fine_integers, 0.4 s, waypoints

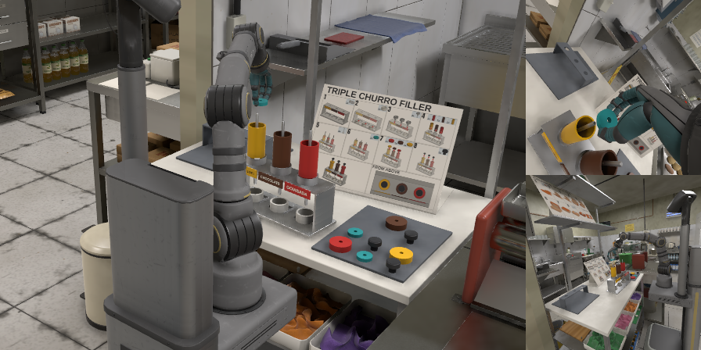R 467 237 304, 0 0 -100, 98 18 0, 32, tips 12 17 104, 20 61 105, 5 61 105. Base. Camera -981 -808 890, 74 53 -41, 59 -81 3
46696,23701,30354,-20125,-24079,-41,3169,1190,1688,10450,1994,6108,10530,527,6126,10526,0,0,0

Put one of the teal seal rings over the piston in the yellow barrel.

46415,24212,28966,-20004,-24178,-26,1676,1191,2290,10350,1923,5701,10452,528,5803,10439,-1,-15,1
